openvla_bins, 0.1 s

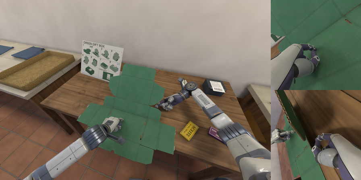R 178 123 642, -55 67 -50, -60 10 80, 0, tips 33 78 94, 29 110 121, 6 40 64, -10 37 59, -22 38 55. L -110 235 613, 3 66 75, -25 74 -63, 0, tips 32 -78 94, 29 -110 121, 6 -41 64, -10 -37 59, -22 -37 55. Base. Head -7 45. Camera 602, 0 -71 -70

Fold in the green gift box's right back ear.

132 137 124 132 129 128 0 128 128 128 128 128 128 128 128 128 128 128 128 128 128 128 128 128 128 128 128 128 0 128 128 128 128 128 128 128 128 128 128 128 128 128 128 128 128 128 128 128 128
